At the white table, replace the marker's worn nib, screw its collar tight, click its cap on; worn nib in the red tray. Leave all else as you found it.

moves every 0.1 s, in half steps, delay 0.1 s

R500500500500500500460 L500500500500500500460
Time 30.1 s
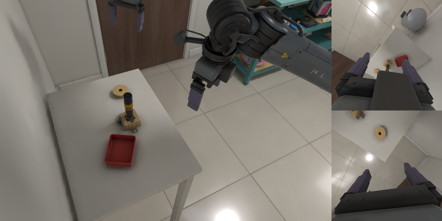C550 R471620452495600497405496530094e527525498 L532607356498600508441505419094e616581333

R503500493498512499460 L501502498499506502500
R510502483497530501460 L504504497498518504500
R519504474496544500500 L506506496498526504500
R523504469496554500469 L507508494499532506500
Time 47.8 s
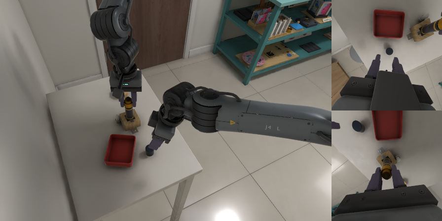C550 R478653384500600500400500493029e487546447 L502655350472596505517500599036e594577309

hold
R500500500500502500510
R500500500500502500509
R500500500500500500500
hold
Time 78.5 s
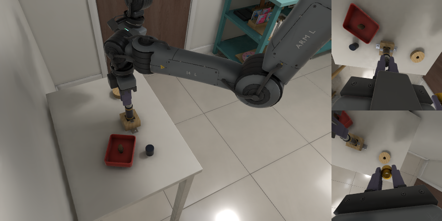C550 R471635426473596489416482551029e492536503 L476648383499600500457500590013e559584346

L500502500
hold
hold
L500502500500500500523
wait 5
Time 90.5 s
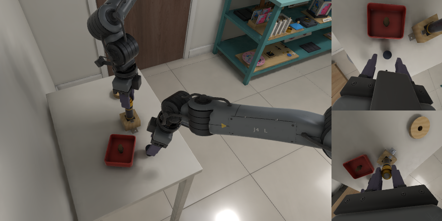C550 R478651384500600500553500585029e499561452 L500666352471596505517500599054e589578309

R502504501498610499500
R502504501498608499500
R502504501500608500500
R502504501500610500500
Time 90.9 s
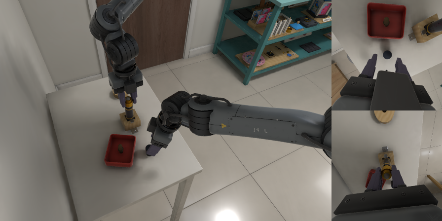C550 R478651385500600500596500528029e505567453 L500666352471596505517500599054e589578309

R503504499500610500500
R503504499500608500500
R503504499500608500500e554532494
R503504499500610500500
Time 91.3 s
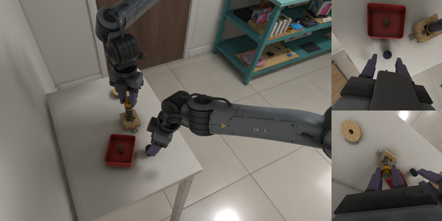C550 R478651385500600500585500448029e515573452 L500666352471596505517500599054e589578309

R503504499500610500500
R501504498501610498500
R501504498499610497500
R501504498500610500500
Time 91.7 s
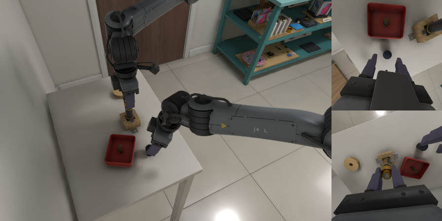C550 R479651384500600500518499402029e527579449 L501666352471596505517500599054e589578309

R501504498500608500500
R501504498498608499500
R501504498500610500500
R499504497501610498500
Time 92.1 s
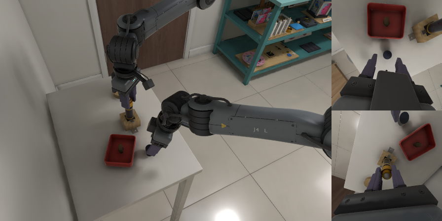C550 R479651384500600500439500421029e537582449 L500666352471596505517500599054e589578309

R498504499498608499500
R500504500500602500500
R500504500501564498500
hold
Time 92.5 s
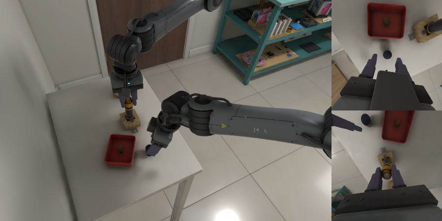C550 R478652384500600500403500478029e541583448 L500666352471596505517500599054e589578309

hold
R500500500500500500500
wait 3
R500500500500500500510
R500500500500500500509
hold
hold
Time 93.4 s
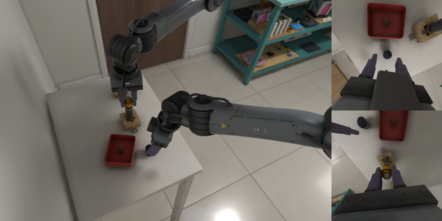C550 R478652384499600500402499479029e541583448 L500666352471596505517500599054e589578309

hold
hold
R500500500500496500500
R500502500500462500500
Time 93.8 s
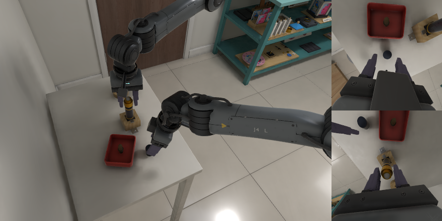C550 R478652384500600500402500479038e541583448 L501666352471596505517500599054e589578309

R500504500500418500500
R500502500500396500500
R500500500500392500500
R500500500500392500500
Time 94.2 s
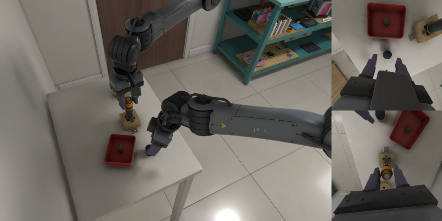C550 R478652384500600500433499426038e537582449 L500666352471596505517500599054e589578309

R498500499500392500500e462490502
R500500500500392500500
R500500500500392500500
R502500501501392498500
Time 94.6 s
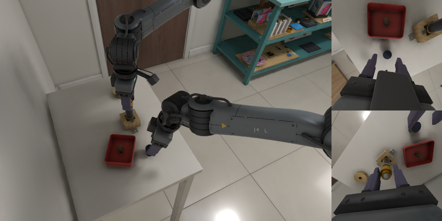C550 R478652384499600499521500402038e529579450 L500666352471596505517500599054e589578309

R500498500501392498500e446478503
R498498499500392500500
R497500501500392500500
R500502500500392500500
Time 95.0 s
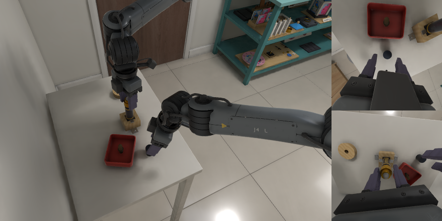C550 R478652384499600499581500441038e517574451 L500666352471596505517500599054e589578309

R500500500500392500500
R499500502500394500500
R500500500500392500500
R500498500500392500500
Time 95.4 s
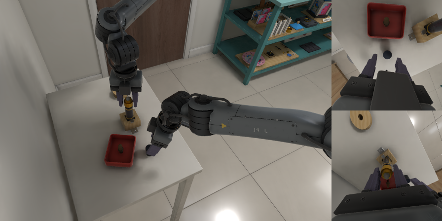C550 R478652384500600499595500531038e507568453 L500666352471596505517500599054e589578309

R500498500500392500500
R500500500500390500500
R501500498500392500500
R501498498500392500500
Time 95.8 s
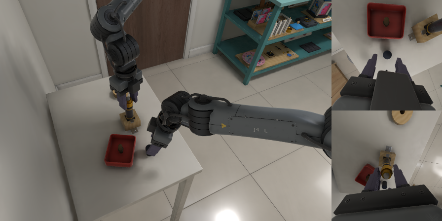C550 R478652384500600500541500591038e500562453 L501666352471596505517500599054e589578309

R500498500500392500500
R500500500500392500500
R500500500499392502500
R500500500499390502500
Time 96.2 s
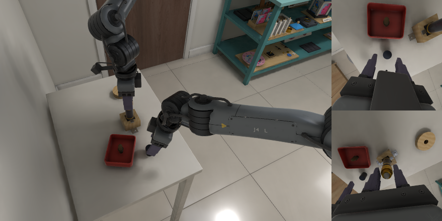C550 R478652384500600500470500595038e494556452 L500666352471596505517500599054e589578309

R500500500500390500500
R500498500500392500500
R500498500500392500500
R500500500500390500500
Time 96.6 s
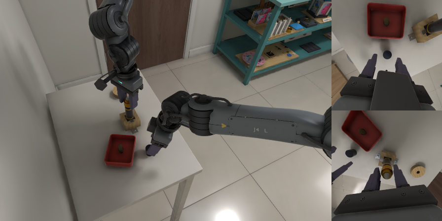C550 R478652384500600500409500541038e489549449 L500666352471596505517500599054e589578309

R498500499500394500500
R500500500500428500500
hold
R500500500500496500500
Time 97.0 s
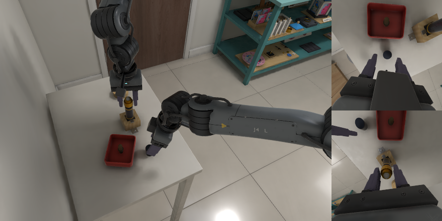C550 R478652384500600500402500479038e486544447 L500666352471596505517500599054e589578309

R500500500500500500462
hold
R500500500
hold
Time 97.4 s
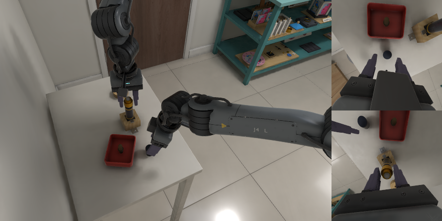C550 R478652384500600499402500479030e486544447 L500666352471596505517500599054e589578309

hold
hold
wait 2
R500500500500546500500
R500500500500594500500
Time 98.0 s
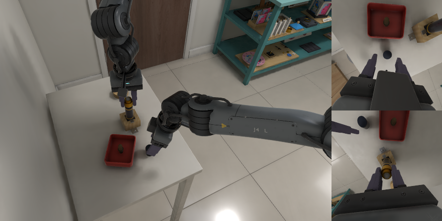C550 R478652384500600500400500493029e487545448 L500666352471596505517500599054e589578309

R500500500500608500500
R500500500500608500500
R500500500498610499500
R500500500498610499500
